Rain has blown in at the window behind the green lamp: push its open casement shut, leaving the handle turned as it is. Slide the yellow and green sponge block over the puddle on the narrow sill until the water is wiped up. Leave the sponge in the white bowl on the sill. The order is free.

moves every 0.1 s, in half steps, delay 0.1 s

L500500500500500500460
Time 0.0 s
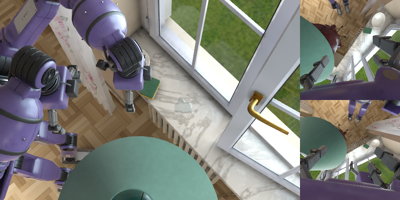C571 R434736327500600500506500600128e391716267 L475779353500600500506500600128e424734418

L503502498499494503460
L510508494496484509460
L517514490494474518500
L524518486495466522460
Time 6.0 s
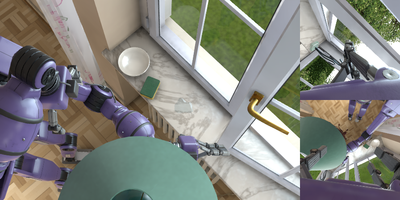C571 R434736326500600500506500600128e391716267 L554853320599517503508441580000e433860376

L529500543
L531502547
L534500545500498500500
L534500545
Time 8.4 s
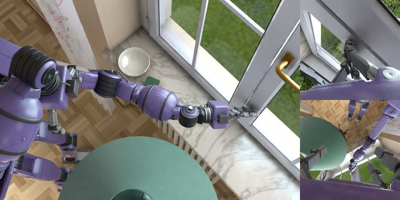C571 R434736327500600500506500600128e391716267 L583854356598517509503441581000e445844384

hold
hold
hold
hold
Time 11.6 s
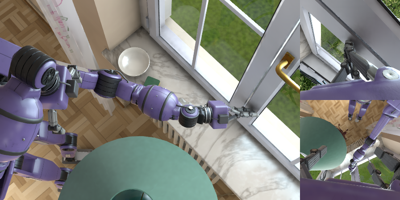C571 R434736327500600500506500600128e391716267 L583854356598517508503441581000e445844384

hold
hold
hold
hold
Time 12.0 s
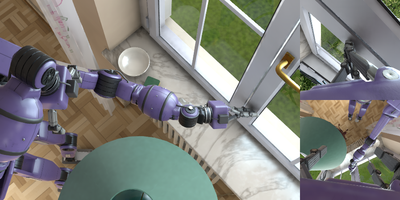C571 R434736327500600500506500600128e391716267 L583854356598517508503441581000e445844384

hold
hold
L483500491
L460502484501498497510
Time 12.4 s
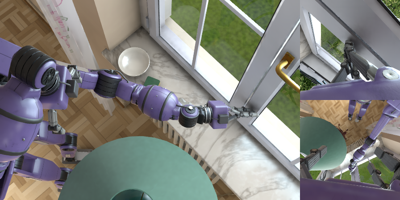C571 R434736327500600500506500600128e391716267 L581854355598517508503441581000e444845385

L434508484497496495509e464564526
L415508486490492492535
L399514507480482486500
L390518531473472482540
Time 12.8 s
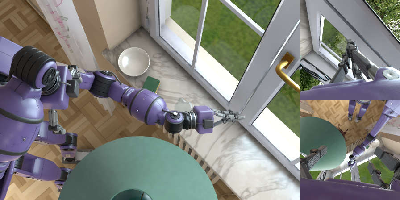C571 R434736327500600500506500600128e391716267 L560857354598511517491450586008e433862390

L386524543467466480540
L386526548465464481540e417570487
L389530553466462486540e422558484
L394536557464462491540e426550477
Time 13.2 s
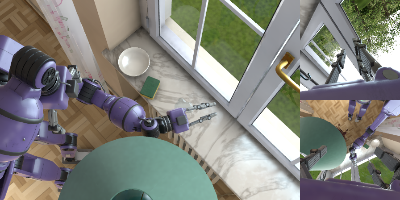C571 R434736327500600500506500600128e391716267 L538861364593507537466473590047e414879388

L399546561465462500540e430542472
L403550563465462507500e438532470
L408554567463462516500
L413558569463462520500
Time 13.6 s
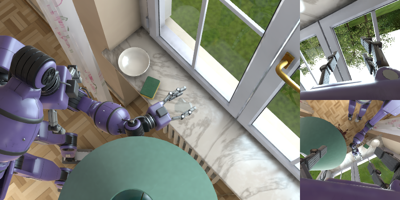C571 R434736327500600500506500600128e391716267 L514874380577529558441497580087e400887382

L416560569462464523500
L417560568462464523500
L417560568462464523500
L418558566464466522500e478504483
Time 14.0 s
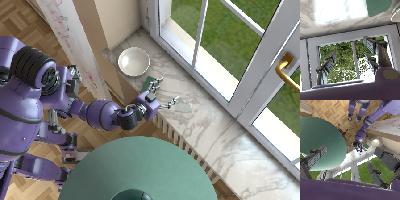C571 R434736327500600500506500600128e391716267 L498885393557554562424505565087e391889376

L426550556468470521500
L437542547474476518500
L455532534480482514500
L471522525487486510500
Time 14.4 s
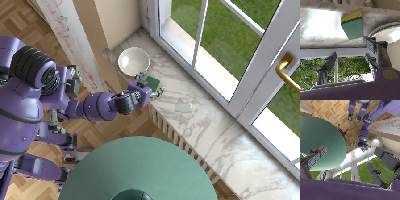C571 R434736327500600500506500600128e391716267 L485894404538572558413506549087e388890374

L486510511
L495504503
hold
L500500500
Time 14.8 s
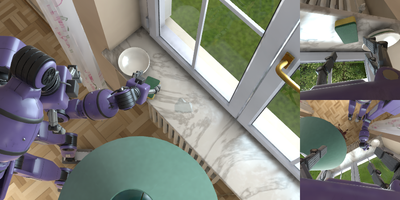C571 R434736327500600500506500600128e391716267 L483896405534575557411506546087e387890374

L500500500498500501492
L501506502493500504500
L503514501488498507500
L504522500481498511500
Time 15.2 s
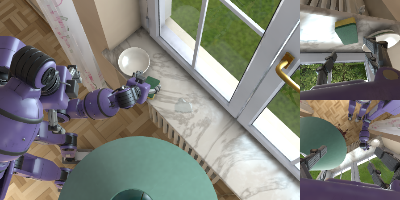C571 R434736327500600500506500600128e391716267 L483897405532578553411505545081e389889373

L504526500476498514500
L503530501473498517500
L503532501473500517500
L503536501476500514500
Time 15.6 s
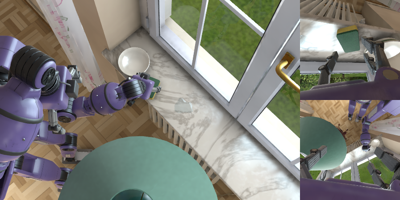C571 R434736327500600500506500600128e391716267 L484904405521591537410503543079e396886373

L501538502481500511500
L501536502485500507500
L501530502489500504500
L500516500
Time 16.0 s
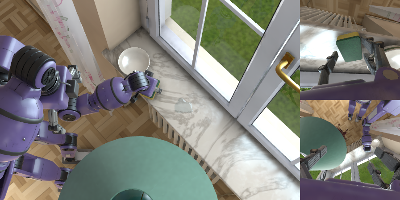C571 R434736327500600500506500600128e391716267 L484912406515596525410502543079e399885374

L500504500498500501500
hold
L500500500500500500471
hold
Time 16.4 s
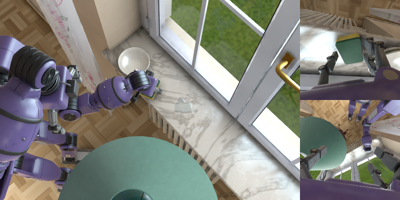C571 R434736327500600500506500600128e391716267 L484912406514596525410502543079e399885374

hold
hold
hold
hold
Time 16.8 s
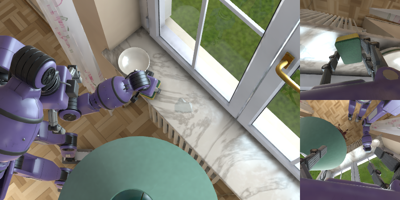C571 R434736327500600500506500600128e391716267 L484912406514596525410502543052e399885374

hold
hold
hold
hold
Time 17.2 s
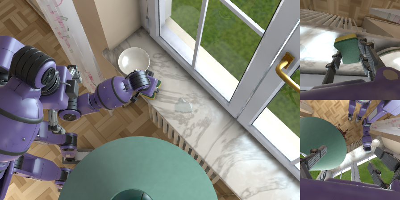C571 R434736327500600500506500600128e391716267 L484912406514596525410502543052e399885374

L516502495500506500500
L533502489500516500500
L549502484500522500500
L559504481499526498500
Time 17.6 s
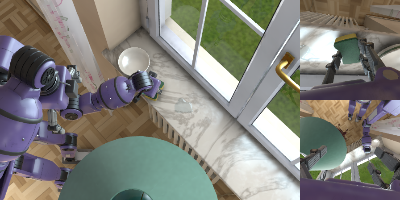C571 R434736327500600500506500600128e391716267 L490912404516596524414502552052e403884375

L562504479499530498500
L562502479499530498500
L561504477499528498500
L561504473499524498500
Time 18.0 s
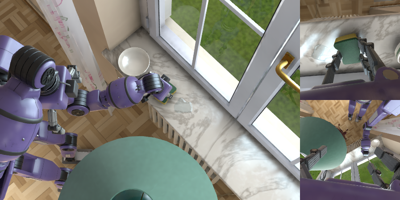C571 R434736327500600500506500600128e391716267 L504913399521596519428502569052e411880378

L553504468499516498497
L548504464499510498500
L543502460
L540504457499502498500
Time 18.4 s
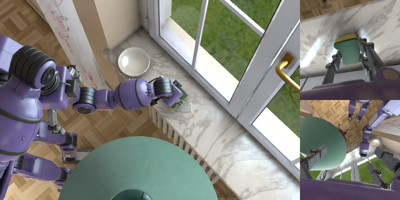C571 R434736327500600500506500600128e391716267 L516913390523596517434502575051e419874377

L539504456
L537502457
L539502456
L535504458
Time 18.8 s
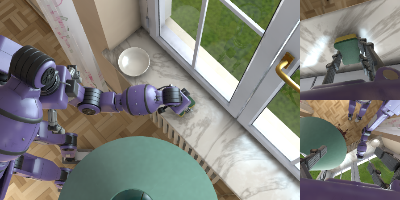C571 R434736327500600500506500600128e391716267 L523913382523596517434502576051e426867374

L518504468
L497502483
L476504510
L462504534
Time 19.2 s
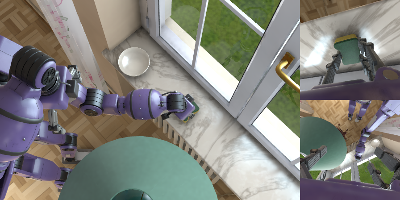C571 R434736326500600500506500600128e391716267 L522913380524596517435503576051e426867373

L456504550
L455504553
L455504553
L456506550
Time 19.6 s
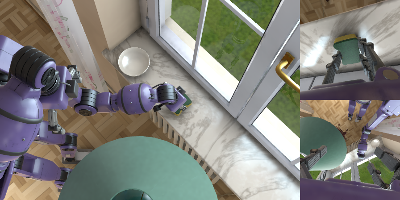C571 R434736327500600500506500600128e391716267 L514912389524596517435503576051e418875376

L461506544
L470504535
L482504520
hold
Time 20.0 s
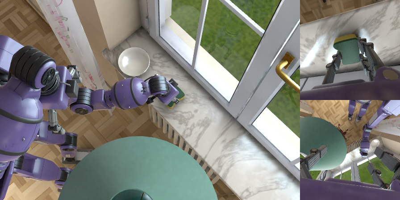C571 R434736327500600500506500600128e391716267 L508913395524596517435503576051e413878379

hold
L485492514502498499500
L470480528505496497500
L455464539509496492500
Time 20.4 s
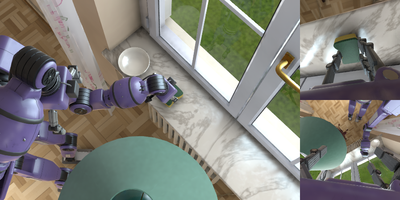C571 R435736327500600500506500600128e392716267 L504910399526595519434503575051e411880379

L445452545510496489500
L438450549512496488500e451530520
L435450555512494488500e450528525
L432460562511494491500
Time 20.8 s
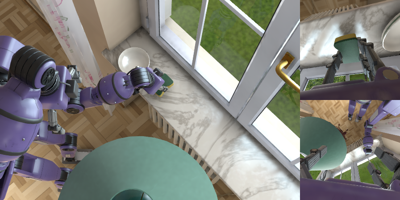C571 R434736326500600500506500600128e392716267 L492900409533590527432503573051e400887383

L431468567509494492500
L428484571506494494500
L430496573503494498500
L431502572503494498500
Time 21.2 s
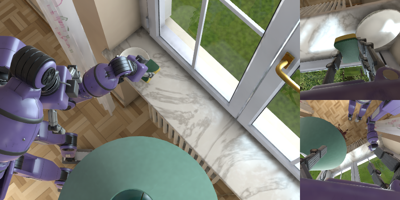C571 R434736327500600500506500600128e391716267 L475895426537587533429503570051e388891389

L436506569502494499500
L450518553499494503500
L466530537495496508500
L484540519492498510500
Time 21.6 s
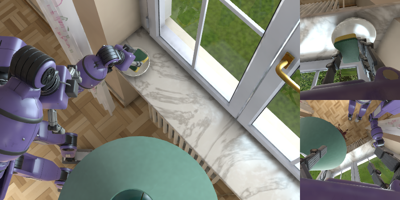C571 R434736327500600500506500600128e391716267 L465899436534588533427503568051e380894393

L496546509488500512500
L499544503490500511500
L501534502492498510500
L502518499
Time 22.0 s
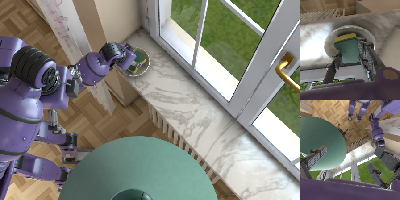C571 R434736327500600500506500600128e391716267 L465908438527593526426502567051e381893394

hold
hold
hold
L500500500500500500525
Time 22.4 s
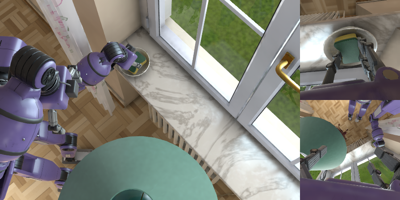C571 R434736327500600500506500600128e391716267 L465909437526593526426502567051e381893394

hold
hold
hold
hold
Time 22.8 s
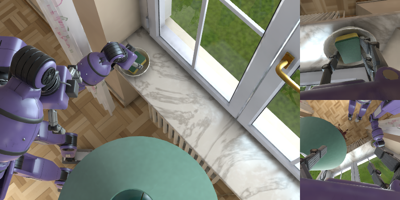C571 R434736327500600500506500600128e391716267 L465909437526593526426502567076e381893394

hold
L498498501
L497482499504502495500
L497464495508502490503
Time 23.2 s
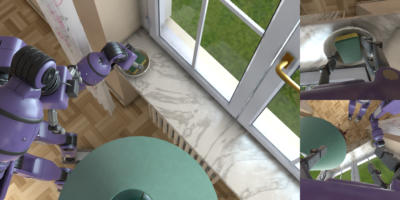C571 R434736327500600500506500600128e391716267 L465907437528592527426502568076e381894394

L496446486513500487500
L497436476517500485517
L507442454513502487500
L517452436510504489525
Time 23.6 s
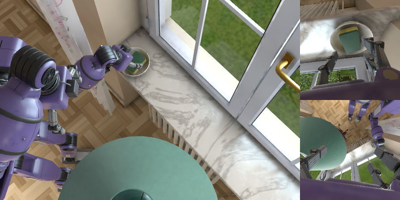C571 R434736327500600500506500600128e391716267 L465894431537586536427503569092e379894390

L520462432509506492500
L518472438506506494508
L514480454504504495500
L509486469502502496500e505498492
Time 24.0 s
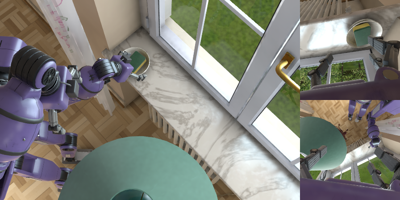C571 R434736326500600500506500600128e391716267 L469887418543582539430503571110e380893384

L504494484
hold
hold
hold
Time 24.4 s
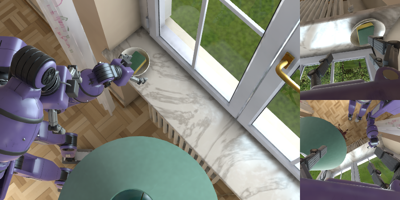C571 R434736327500600500506500600128e391716267 L469887416544581539430503572110e380893384

hold
hold
hold
hold
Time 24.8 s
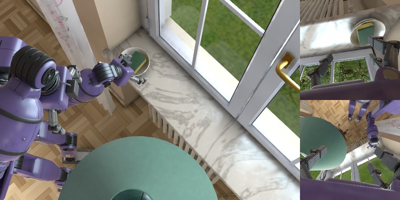C571 R434736327500600500506500600128e391716267 L469887416544581539430503572110e380893384

hold
hold
hold
hold
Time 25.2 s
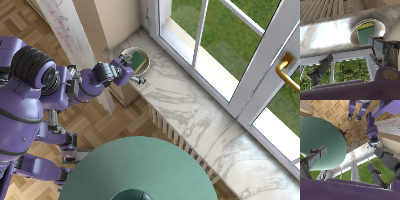C571 R434736327500600500506500600128e391716267 L469887416544581539430503572110e380893384

hold
hold
hold
hold
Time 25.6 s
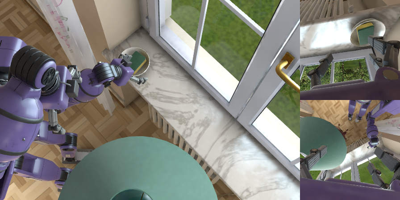C571 R434736327500600500506500600128e391716267 L469887416544581539430503572110e380893384

done
